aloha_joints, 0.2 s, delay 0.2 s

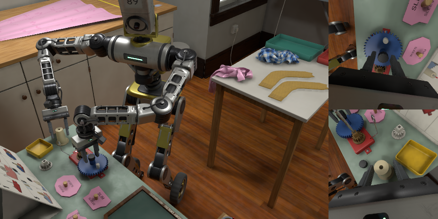R joints 54 80 -79 122 -111 30 3, 422 -241 49, 50 46 -74, 68 -74 0, 54. L joints 75 4 -77 66 71 -95 -56, 503 -15 71, 0 0 -100, 90 -43 0, 41. Torso joints 340. Base. Camera 1176 589 931, -74 -31 -59, -39 92 0
[1.312, 0.065, -1.336, 1.144, 1.245, -1.655, -0.982, 0.37, 0.949, 1.399, -1.386, 2.128, -1.931, 0.526, 0.052, 0.49, 0.340, 0.000, 0.000, 0.000]

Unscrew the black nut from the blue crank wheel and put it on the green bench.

[1.324, 0.067, -1.354, 1.142, 1.264, -1.644, -1.005, 0.01, 0.999, 1.600, -1.329, 2.246, -1.683, 0.567, -0.121, 0.49, 0.341, 0.000, 0.000, 0.000]
